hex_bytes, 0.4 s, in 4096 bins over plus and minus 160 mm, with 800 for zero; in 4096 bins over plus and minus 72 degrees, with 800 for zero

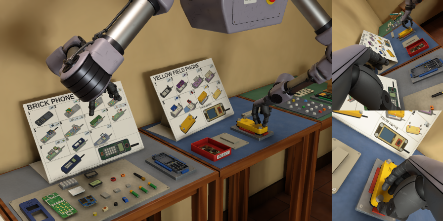R 387 698 1621, 1 100 0, -50 0 86, 23, tips 15 28 124, 22 66 125, 5 66 126, -11 40 66, -27 38 59. L -223 479 1300, 14 98 11, -64 17 -75, 96, tips 15 12 123, 26 -105 124, 5 -106 125, -16 -106 122, -40 -102 103. Base. Camera 767, -1 36 93, 100 3 0

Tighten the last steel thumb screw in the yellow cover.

7A48047F58018024DAC3D800800800800800800800800800800800800800800800800800800800800800000800800800800800800800800800800800800800800800800800800
